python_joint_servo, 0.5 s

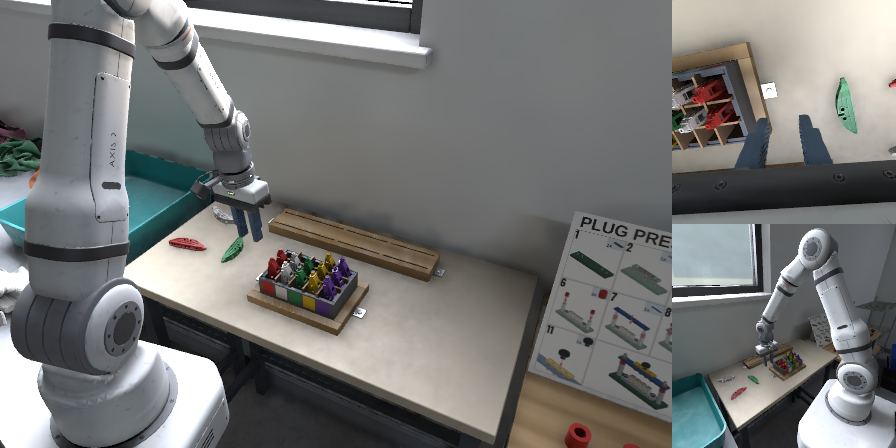R joints -3 22 125 -10 33 26, 479 1 105, 1 -9 -100, 27 96 -8, 30. Torso joints 533. Base. Camera -243 -420 688, 78 25 -57, 31 -95 0
arm.servo_j([-0.049, 0.391, 2.183, -0.166, 0.570, 0.459])
arm.gripper.move(0.030)
torso.move(0.533)
base.move(0.000, 0.000, 0.000)

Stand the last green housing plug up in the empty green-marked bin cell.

arm.servo_j([-0.235, 0.401, 2.366, -1.008, 0.215, 1.504])
